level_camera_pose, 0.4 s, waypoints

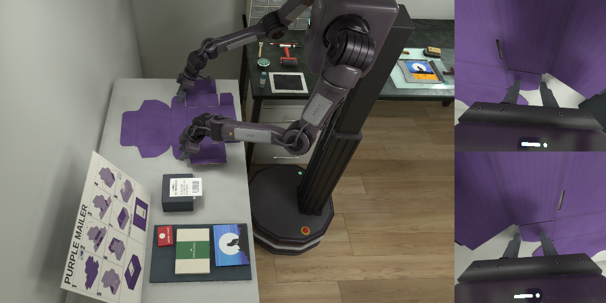R -160 1140 1196, -41 90 -13, 11 -10 -99, 41. L -122 1140 869, -43 90 3, 12 9 -99, 41. Base. Camera 1157, 4 79 61, 100 -5 0
R460785549459590487511490401041 L469785467457590503512509401041 B500500500

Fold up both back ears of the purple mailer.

R460783548459590483511487402040 L469783469457590507511513402040
